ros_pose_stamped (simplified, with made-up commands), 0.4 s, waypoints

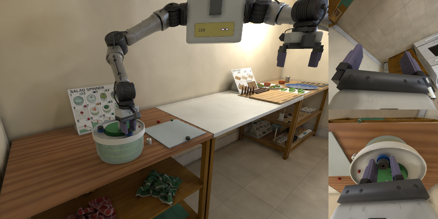R 486 -375 162, -1 0 -100, 83 -56 0, 33. L 445 270 445, 0 0 -100, 0 100 0, 94. Base. Camera 1170 -84 498, -93 -17 -32, -18 98 -1
right_pose: {position: {x: 0.4859, y: -0.3754, z: 0.1621}, orientation: {x: -0.884, y: -0.468, z: 0.003, w: 0.000}}
right_gripper: {position: 0.0333}
left_pose: {position: {x: 0.4449, y: 0.2701, z: 0.4451}, orientation: {x: 0.000, y: -1.000, z: 0.000, w: 0.000}}
left_gripper: {position: 0.0940}
base: {forward: 0.0000, left: 0.0000, turn_left: 0.000}

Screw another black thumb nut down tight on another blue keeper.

right_pose: {position: {x: 0.4863, y: -0.3757, z: 0.1621}, orientation: {x: -0.668, y: -0.744, z: 0.003, w: -0.002}}
base: {forward: -0.0001, left: 0.0001, turn_left: 0.000}
